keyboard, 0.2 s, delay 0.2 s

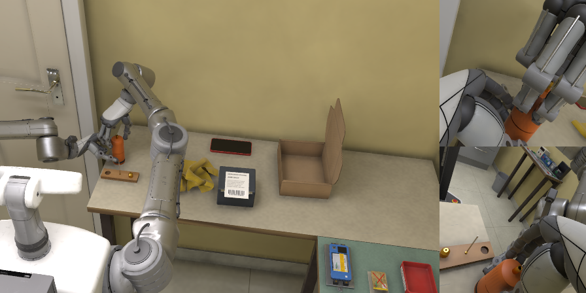R -278 1143 1341, -1 100 0, -80 0 -60, 46, tips 13 20 134, 26 82 136, 6 82 136, -11 44 71. L -285 1208 1342, 87 49 -7, -9 1 -100, 34, tips 14 -25 134, 26 -75 135, 7 -75 135, -11 -47 60. Base. Camera 1241, 4 65 76, 100 -6 0

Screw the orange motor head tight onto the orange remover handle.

R> x9 thumb 1 5 0 index 0 -7 0 middle 0 -6 0 L> x15
